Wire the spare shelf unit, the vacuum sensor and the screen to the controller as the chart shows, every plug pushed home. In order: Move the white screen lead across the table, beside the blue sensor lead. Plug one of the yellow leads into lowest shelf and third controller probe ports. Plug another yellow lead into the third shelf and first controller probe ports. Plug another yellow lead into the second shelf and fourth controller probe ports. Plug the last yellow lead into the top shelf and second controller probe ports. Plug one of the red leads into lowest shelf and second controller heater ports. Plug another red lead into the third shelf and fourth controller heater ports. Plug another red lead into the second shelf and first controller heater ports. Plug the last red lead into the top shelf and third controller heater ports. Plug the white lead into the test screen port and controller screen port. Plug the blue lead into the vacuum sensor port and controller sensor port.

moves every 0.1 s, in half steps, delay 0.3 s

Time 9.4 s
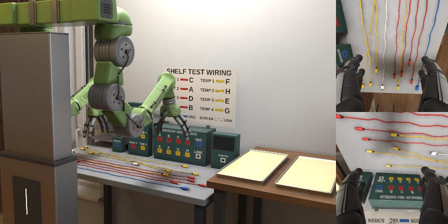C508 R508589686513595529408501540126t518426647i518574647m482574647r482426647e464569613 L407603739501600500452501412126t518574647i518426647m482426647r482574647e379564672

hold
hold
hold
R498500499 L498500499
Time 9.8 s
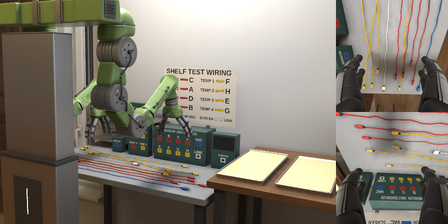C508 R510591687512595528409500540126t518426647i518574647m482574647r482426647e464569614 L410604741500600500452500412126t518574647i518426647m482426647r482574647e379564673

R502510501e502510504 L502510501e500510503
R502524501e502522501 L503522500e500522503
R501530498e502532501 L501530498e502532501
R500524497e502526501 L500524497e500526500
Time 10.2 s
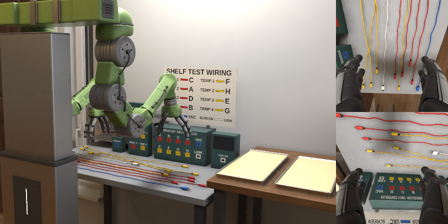C508 R509591687513595528409500540126t518426647i518574647m482574647r482426647e464569614 L409604740500600500452500412126t518574647i518426647m482426647r482574647e379565673

Le500514500
R497500498 L497500498
hold
hold
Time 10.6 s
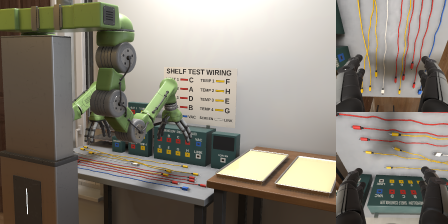C508 R510596687513595528409500540126t518426647i518574647m482574647r482426647e464574614 L409609740500600500452500412126t518574647i518426647m482426647r482574647e379570673

hold
R491502496496520502500 L501492496501500498500
R483502493492540504500 L502486494504500498500
R477502491490550508500 L502482494504502498500
R477504491490552508500 L500482493504502498500
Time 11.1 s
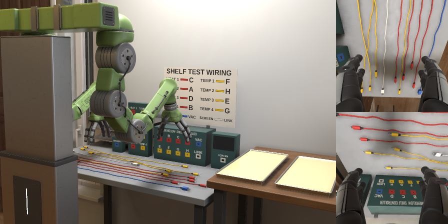C508 R510596687513595528409500541126t518426647i518574647m482574647r482426647e464574614 L409609740500600500452500412126t518574647i518426647m482426647r482574647e379570673

R479504492491552509500 L503482492505502496500
R480504493491552509500 L503482492
R482504495493550510500 L502488494503500500500e499492494
R481504496495550511500 L501492496503500500500
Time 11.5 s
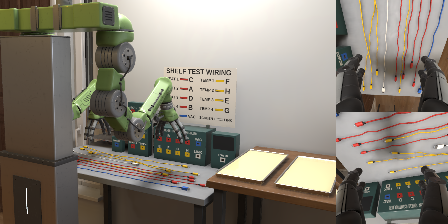C508 R505597685516597516429500571126t518426647i518574647m482574647r482426647e463573616 L409606739502600503451504413126t518574647i518426647m482426647r482574647e378569671

R483504496495546511500
R486502495496538509500
R491500496498524506500 L500496497
L500494497
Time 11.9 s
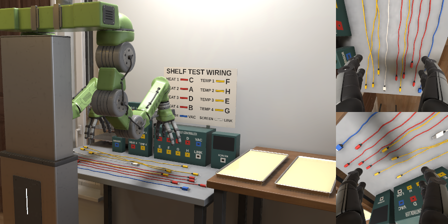C508 R502598684514599507455500589126t518426647i518574647m482574647r482426647e463571618 L410604739503600505451506413126t518574647i518426647m482426647r482574647e378568670

R498498499500504500500
R500498497 L500498497501500498500
hold
hold
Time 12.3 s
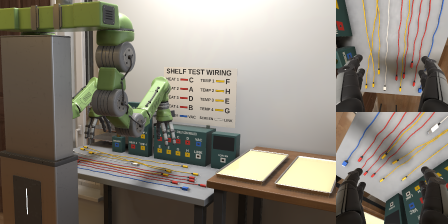C508 R500599684510599503473500596126t518426647i518574647m482574647r482426647e463569619 L410603738503600506451506413126t518574647i518426647m482426647r482574647e378568670

hold
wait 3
R500498497
hold
hold
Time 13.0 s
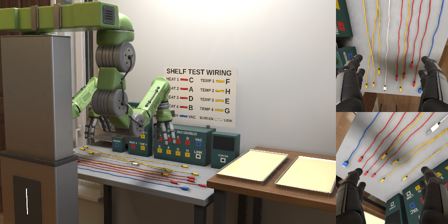C508 R500598684510599503474500596126t518426647i518574647m482574647r482426647e463569619 L410603738504600506451507413126t518574647i518426647m482426647r482574647e378569669

hold
B504500500
B514499500
B526498500
B534498500
B533498500
B524499500
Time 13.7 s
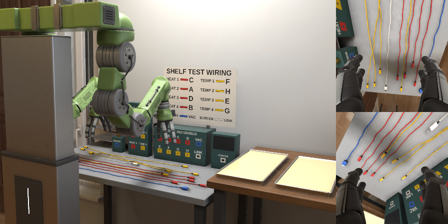C508 R502598687511599503474500596126t518426647i518574647m482574647r482426647e466569623 L412602741504600507451508413126t518574647i518426647m482426647r482574647e381569674

hold
hold
hold
L494492491
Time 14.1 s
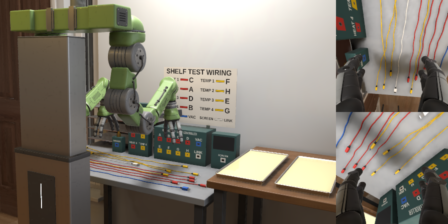C508 R509600699510600502474501596126t518426647i518574647m482574647r482426647e471569632 L419604753503600505451506413126t518574647i518426647m482426647r482574647e386569682

hold
hold
R504504508
hold
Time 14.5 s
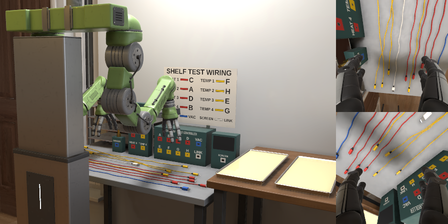C508 R507598695511599503474500596126t518426647i518574647m482574647r482426647e471569631 L417602750504600507451508413126t518574647i518426647m482426647r482574647e386569682

hold
hold
R457520516500522503500t500501500i500499500m500499500r500501500 L473518508499500502500t500499500i500501500m500501500r500499500
R419546539498544506500t500507500i500494500m500494500r500506500e483510515 L451540522496502502500t500493500i500507500m500507500r500493500
